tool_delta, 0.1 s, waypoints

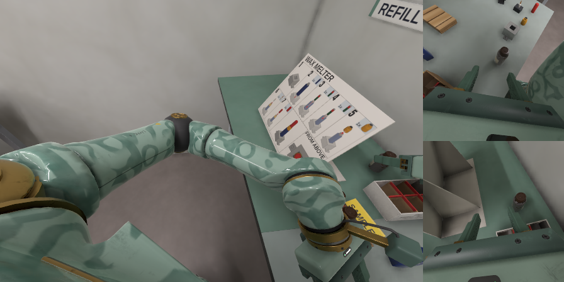R 504 378 289, 1 68 74, 100 -1 -1, 60. L 230 382 1, 38 69 -62, -85 0 -53, 63. Base. Camera 1362, 0 73 69, 100 0 0

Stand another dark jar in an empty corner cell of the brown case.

R512543520489501509500 L528516537488501512500 B500500501
